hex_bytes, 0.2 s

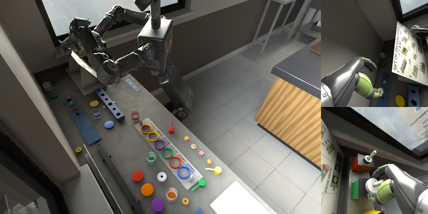R -454 817 1322, 2 100 2, -7 -2 100, 39, tips 14 20 124, 24 73 125, 6 75 125, -10 43 56, -22 41 51. L -492 617 982, -1 100 0, 97 1 -23, 59, tips 15 -10 124, 24 -84 126, 7 -84 125, -10 -40 66, -21 -39 59. Base. Camera 962, 0 73 68, 100 -1 0

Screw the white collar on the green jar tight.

80080A7F48047F98D1BBE7E270C83A8108788158018818248008008008008008008077FA80080080080062F800800800800800800800800800800800800800800800800800800
